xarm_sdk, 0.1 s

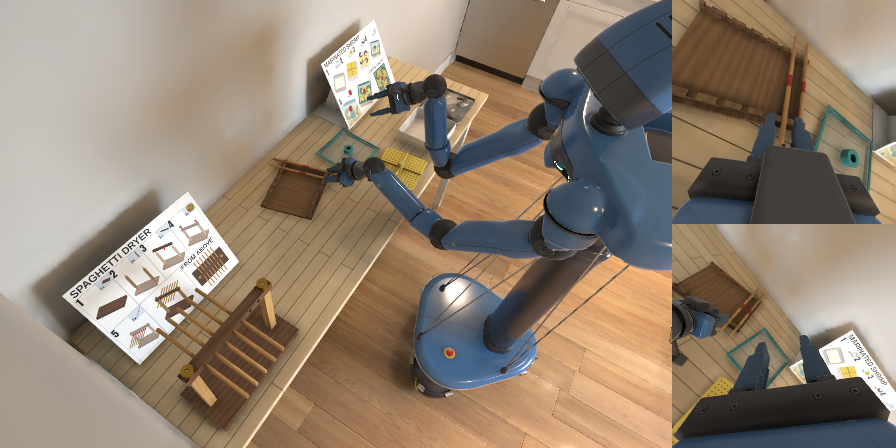R 611 -270 318, 81 -8 -57, 40 -63 66, 44. L 724 -142 73, 73 -25 -63, -3 -94 33, 26. Base. Camera 468 904 1234, 12 -58 -81, -97 -25 4
right.set_servo_cartesian([610.7, -269.8, 318.2, 131.0, -28.9, 61.5])
right.set_gripper_position(396)
left.set_servo_cartesian([723.6, -141.6, 72.6, 152.2, -44.2, 18.4])
left.set_gripper_position(231)
base.move(0.0, 0.0, 0.0)

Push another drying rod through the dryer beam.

right.set_servo_cartesian([610.8, -269.2, 318.3, 131.0, -28.9, 61.6])
left.set_servo_cartesian([722.1, -149.7, 63.2, 151.5, -44.4, 18.8])
base.move(0.0, -0.1, 0.0)
